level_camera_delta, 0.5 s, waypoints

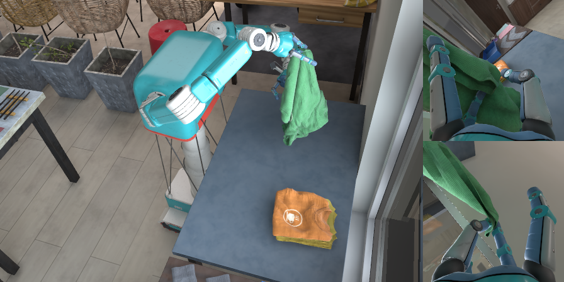R 213 819 1128, 79 50 35, 51 -86 8, 0, tips 0 -6 125, 75 0 122, 0 4 127, -83 0 119. L 163 1074 1165, -26 20 -95, -97 -1 26, 40, tips 0 26 123, 93 0 111, 0 -28 123, -96 0 108. Base. Camera 1369, -9 74 67, 99 12 0

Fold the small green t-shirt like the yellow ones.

R500500500t500535468i500500500m500449446r498500499 L500500500500500500480t500488500i503500497m500509500r500500501 B500500500
